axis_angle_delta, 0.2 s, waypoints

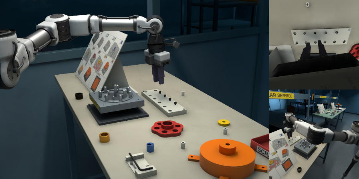R 825 148 95, 8 2 -100, 16 -99 0, 26. Base. Camera 266 -966 490, 36 87 -33, 92 -39 -3

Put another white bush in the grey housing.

position: 9.4 1.3 -2.8; rotation: 0.30 -0.95 0.01 1.0
base: 0.0 0.0 0.0
